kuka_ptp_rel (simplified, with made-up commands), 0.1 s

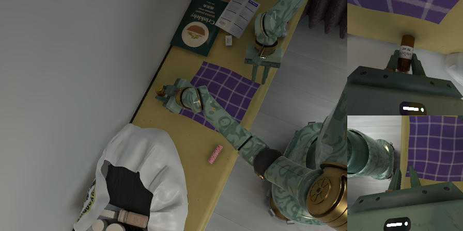R joints 74 46 -90 116 97 -66 158, 396 -88 749, -10 46 -88, 96 27 3, 22. L joints 37 -10 -16 70 -7 -55 40, 687 86 712, 79 0 -62, 0 100 0, 33. Torso joints 231. Base. Camera 267 389 1890, 27 -20 -94, -87 -47 -15

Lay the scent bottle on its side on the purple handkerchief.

R: PTP_REL {A1 -0.02, A2 -0.10, A3 -0.02, A4 -0.12, A5 0.01, A6 0.00, A7 -0.02}
L: PTP_REL {A1 0.24, A2 -0.99, A3 0.95, A4 0.99, A5 2.17, A6 -4.27, A7 2.57}
L: GRIP(22.8)
